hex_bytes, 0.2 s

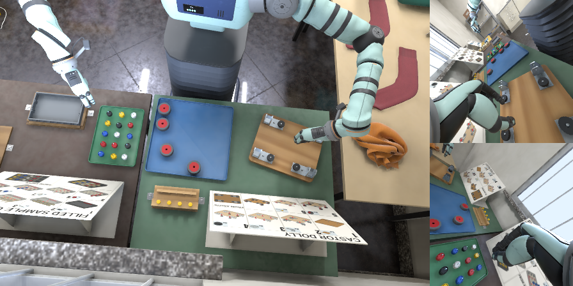R -332 845 417, 7 98 -16, 44 -17 -88, 0, tips 12 34 104, 18 42 105, 4 41 105. L 363 949 340, 0 100 0, 99 0 11, 18, tips 13 -18 104, 13 -60 105, 5 -37 62. Base. Camera 1065, 6 94 32, 100 -6 0

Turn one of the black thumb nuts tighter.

83D8177ED8027F67FFFFF80080080080080080080080080080783480E80B7FF800C8180080080080080080080080080078C8E0855
